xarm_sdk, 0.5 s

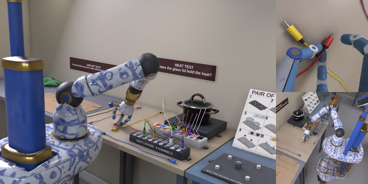R 468 22 25, 10 44 -89, 95 23 22, 27, tips 0 -8 147, 41 24 146, -8 5 147. Base. Camera -822 -814 590, 84 48 -24, 50 -87 4
arm.set_servo_cartesian([468.4, 21.5, 24.6, 166.0, -23.5, 109.4])
arm.set_gripper_position(161)
arm.move_thumb(0.0, -8.1, 146.6)
arm.move_index(40.8, 24.0, 145.7)
arm.move_middle(-7.8, 4.7, 146.8)
base.move(0.0, 0.0, 0.0)

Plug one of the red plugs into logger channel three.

arm.set_servo_cartesian([470.0, 20.8, 33.0, 145.6, -44.4, 120.5])
arm.set_gripper_position(156)
arm.move_thumb(0.0, -8.2, 146.1)
arm.move_index(40.6, 23.5, 146.5)
arm.move_middle(-7.3, 4.3, 146.6)
base.move(-0.1, 0.2, 0.0)
